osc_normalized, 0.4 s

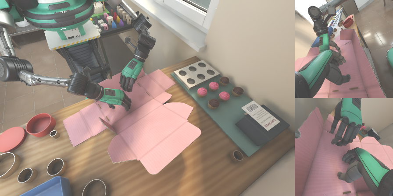R 519 55 868, 2 2 -100, 27 96 2, 42, tips 15 19 124, 21 76 125, 4 77 125, -13 77 122, -28 79 109. L 448 146 897, 4 -8 -100, -34 93 -9, 44, tips 15 -17 124, 21 -76 125, 4 -77 125, -13 -77 122, -27 -79 109. Base. Camera 883 3 1397, -51 29 -81, 50 87 0

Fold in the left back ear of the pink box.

[0.000, 0.000, 0.000, 0.000, 0.000, 0.000, -0.17, 0.003, -0.007, 0.000, 0.000, 0.000, 0.000, 0.000, 0.000, 0.000, 0.000, 0.000, 0.000, 0.000, 0.000, 0.000, 0.106, 0.130, 0.067, -0.027, 0.039, 0.220, 0.08, 0.000, 0.000, 0.000, 0.000, 0.000, 0.000, 0.000, 0.000, 0.000, 0.000, 0.000, 0.000, 0.000, 0.000, 0.000, 0.000, 0.000, 0.000]
